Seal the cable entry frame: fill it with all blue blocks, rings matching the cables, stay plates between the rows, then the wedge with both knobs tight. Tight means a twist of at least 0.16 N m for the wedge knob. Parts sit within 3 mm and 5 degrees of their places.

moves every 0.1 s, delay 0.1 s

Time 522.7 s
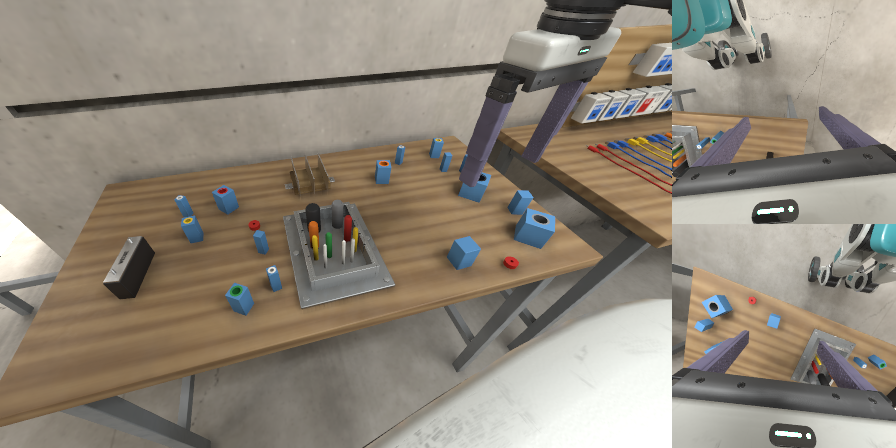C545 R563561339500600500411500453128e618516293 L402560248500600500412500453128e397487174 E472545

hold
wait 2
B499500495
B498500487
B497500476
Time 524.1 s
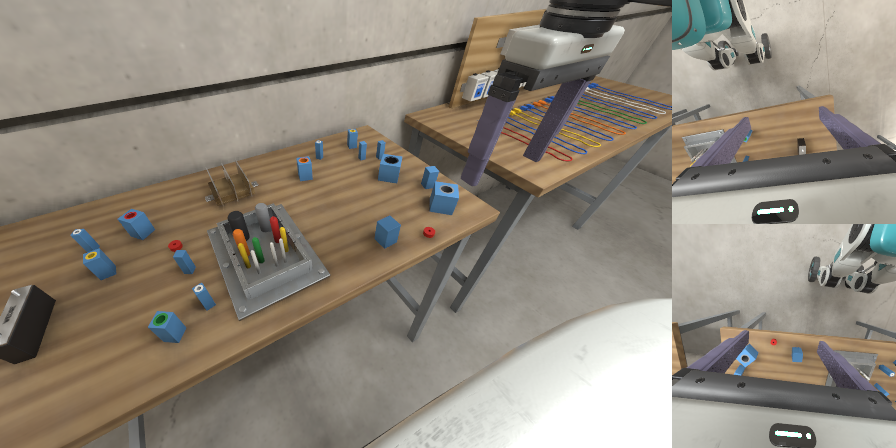C545 R563561339500600500411500454128e618516293 L402560249500600500411500453128e397487174 E472545

L500500501 B490501421
B490501421
B490501422
B491501424
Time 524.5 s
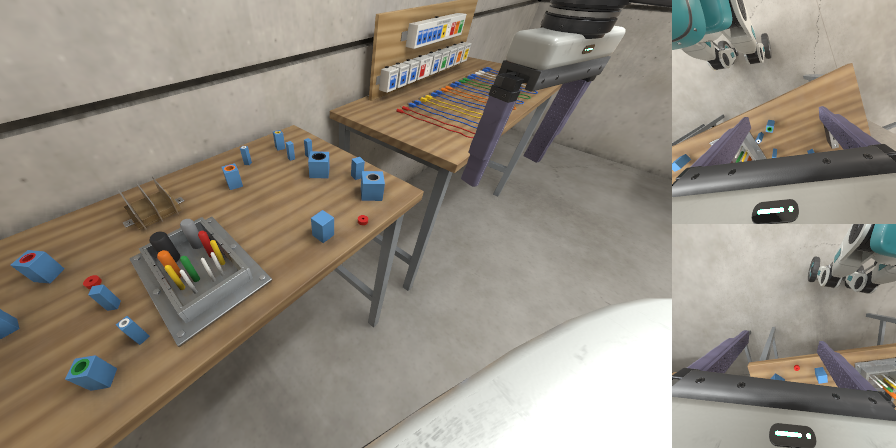C545 R563561338500600500411500453128e619517293 L402560249500600500411500453128e397486174 E472545

B491501428
B492500434
B493500440
B493500447
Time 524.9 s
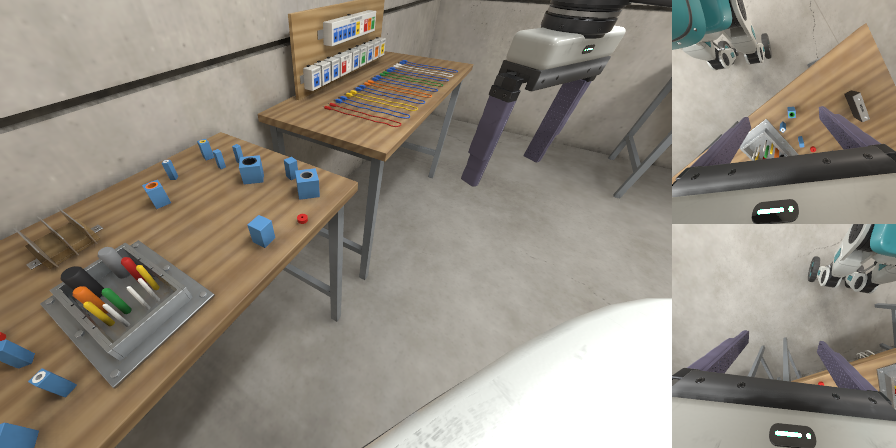C545 R563561338500600500411500453128e620517290 L402560249500600500411500453128e396486177 E472545

R499500501 B494500456
L500500499 B496500465
B497500474
R499500500 B498500484
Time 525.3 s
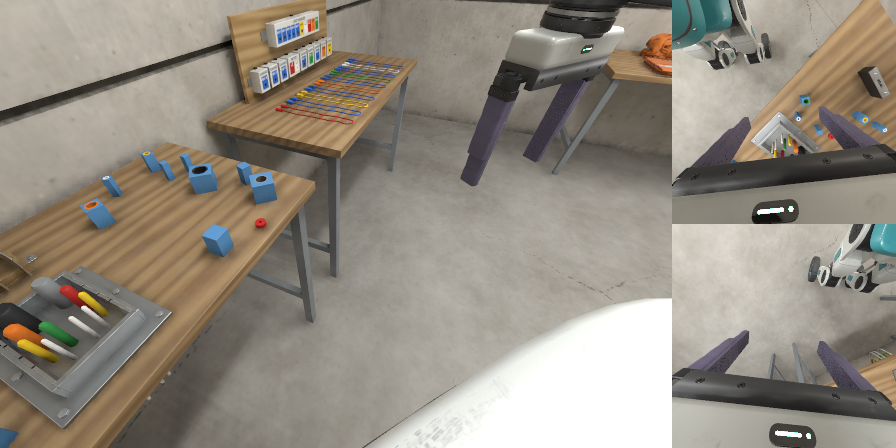C545 R563561339500600500411500453128e618516293 L402560249500600500411500453128e397486174 E472545

R499500500 L499500499 B500500494
B508500500
B521500502
B535500501
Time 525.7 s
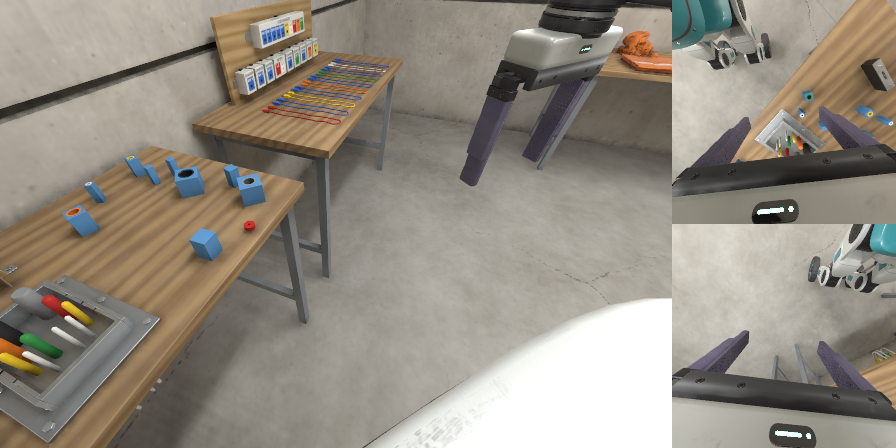C545 R563561339500600500411500453128e618516293 L402560249500600500412500453128e397487174 E472545

B546500501
L500501501 B554500502
B559500502
B561500502
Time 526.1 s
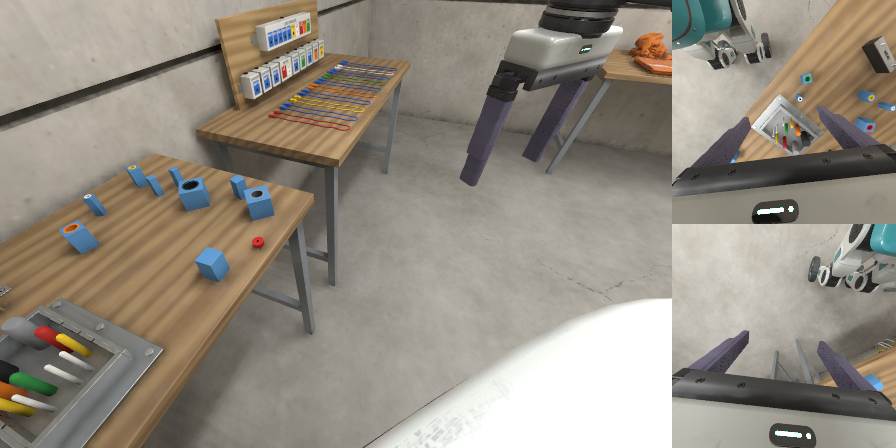C545 R563561339500600500411500453128e617516296 L402560248500600500411500453128e395487177 E472545

B560501502
B554501501
B546500501
B535500501
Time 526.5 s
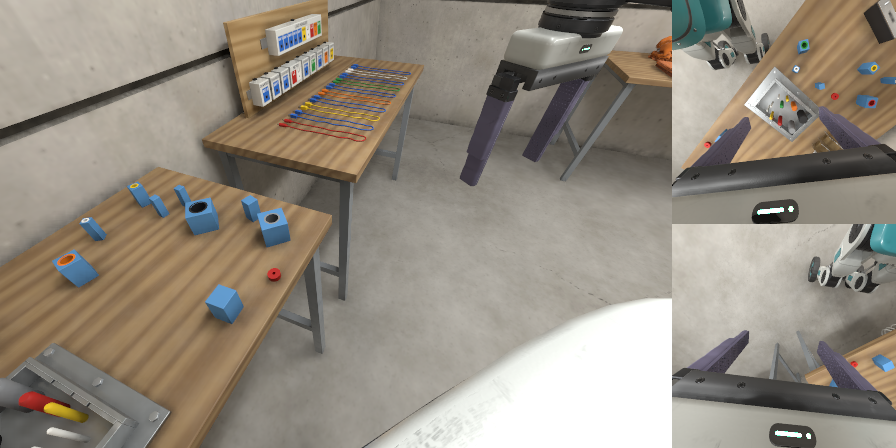C545 R563561339500600500411500453128e617515294 L402560248500600500411500453128e396487175 E472545

L501499499 B522500501
B508500501
B502500506
B504500517
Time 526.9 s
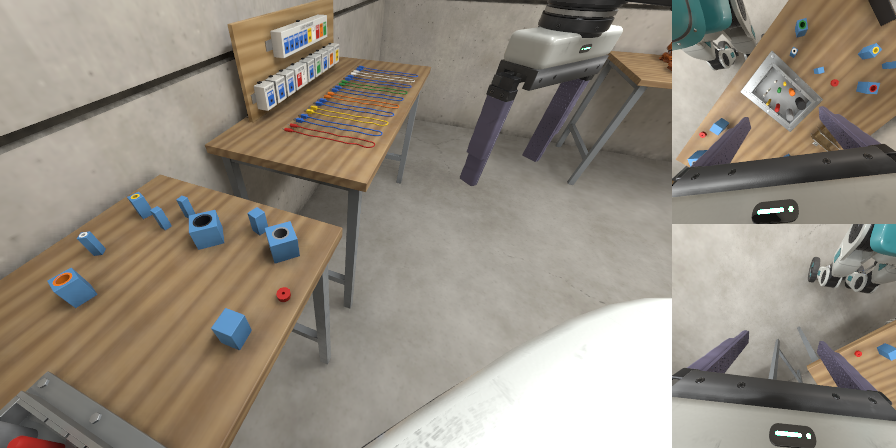C545 R563561339500600500411500453128e618515293 L402560248500600500411500453128e397487173 E472545

B509500530
R497501502 B513500542
R498500501 L499501500 B516501552
B519501561
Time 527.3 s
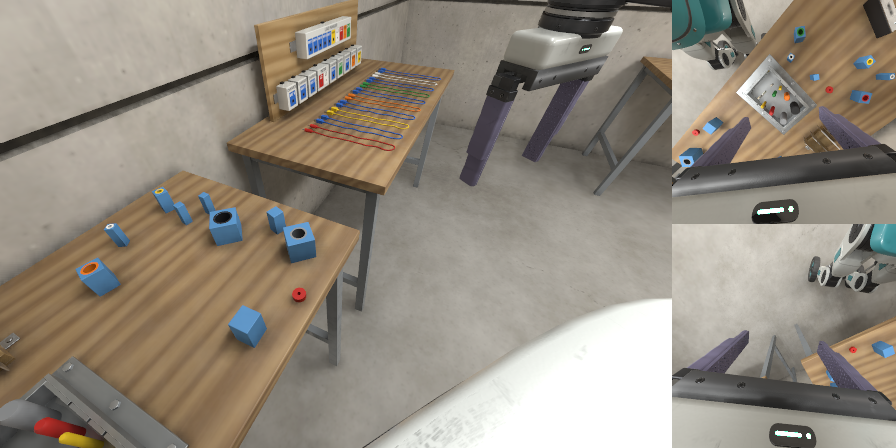C545 R563561339500600500411500453128e616515296 L402560248500600500412500453128e397487172 E472545

R499500500 L499500499 B521501568
B522501573
R499500501 B523502575
L500500499 B523502576
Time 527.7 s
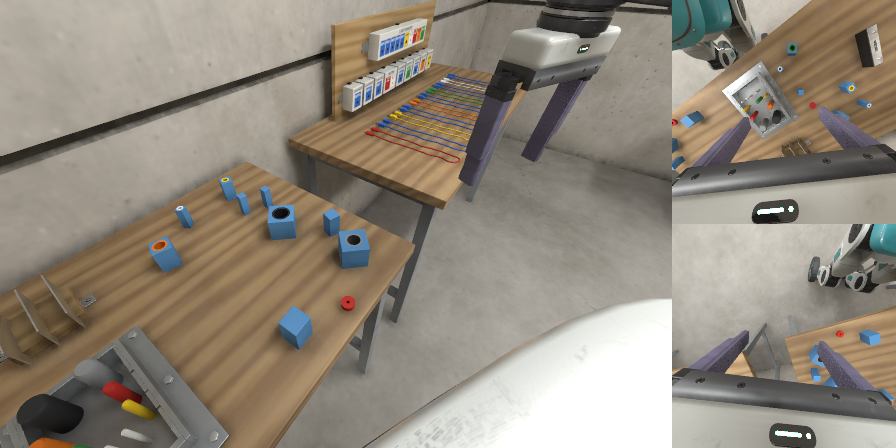C545 R563561339500600500411500453128e615515297 L402560248500600500411500453128e397487171 E472545

B523502575
B521501572
B520501566
R501500499 B517501559
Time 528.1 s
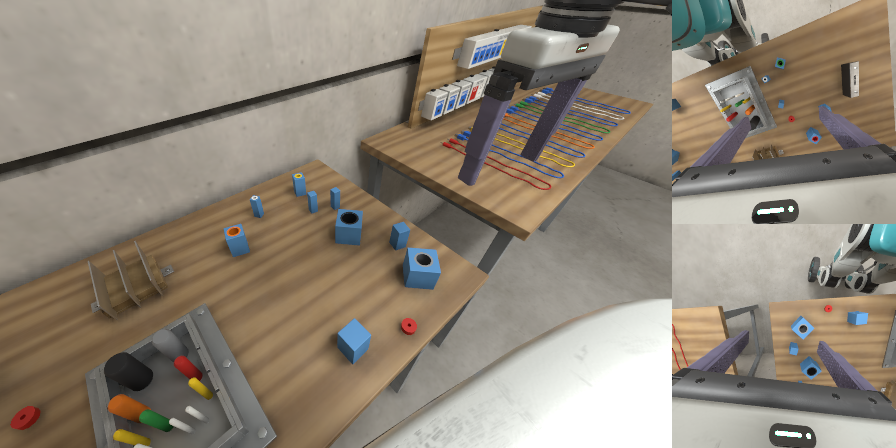C545 R562561339500600500411500453128e615515296 L402560248500600500411500453128e397487171 E472545

B515501550
L500500500 B512500539
B508500527
R501500500 L501499501 B504500515
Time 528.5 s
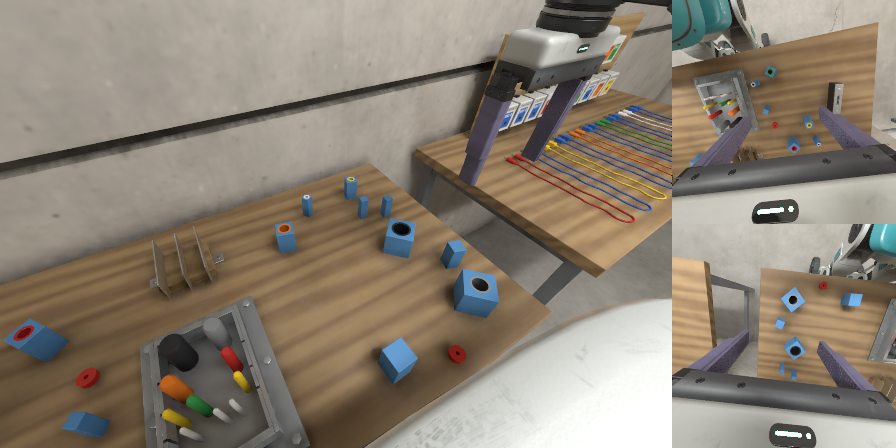C545 R563561339500600500411500453128e618515293 L402560248500600500411500453128e397487173 E472545

R502500499
hold
hold
hold
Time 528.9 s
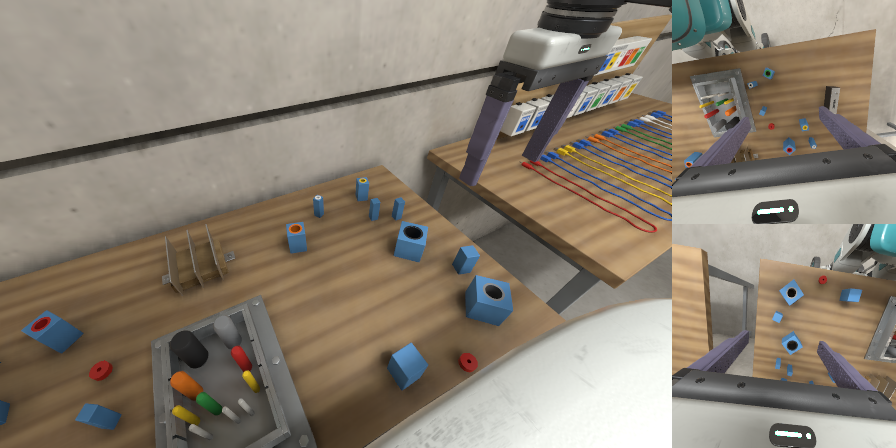C545 R563561339500600500411500453128e618516293 L402560248500600500411500453128e397487174 E472545

hold
E507501
E529506
E561513
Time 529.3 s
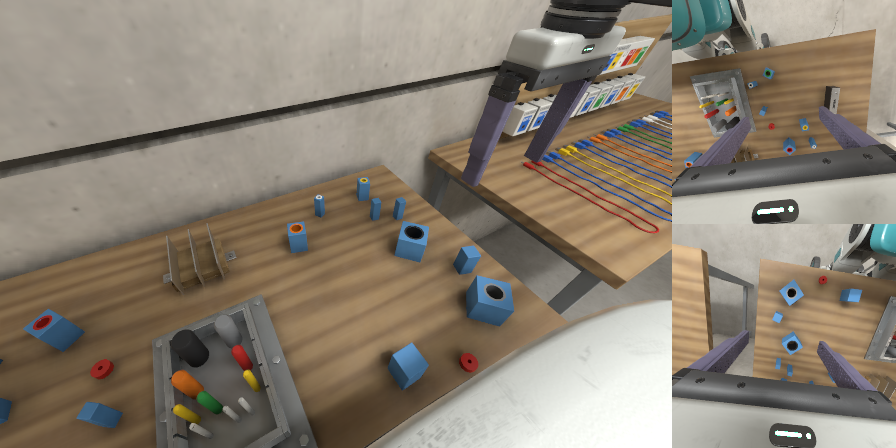C545 R567561337500600500410500457128e620515289 L403560252500600500410500457128e395487177 E474545

E590519
E604522
E598521
E572515
